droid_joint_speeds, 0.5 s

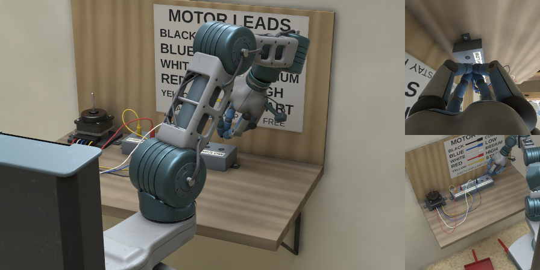R joints 12 10 28 85 -61 55 -89, 650 6 105, 13 49 -86, -56 75 34, 5, tips 0 -11 157, 10 0 157, 0 13 160, -13 0 160. Torso joints 518. Camera -833 -554 719, 86 36 -37, 39 -92 0

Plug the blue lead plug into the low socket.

[0.10, 0.03, 0.29, -0.02, -0.24, -0.33, -0.04, 1.00, 0.000, 0.000, 0.000, 0.000, 0.000, 0.000, 0.000, 0.000, 0.000, 0.000, 0.000, 0.000, 0.000]
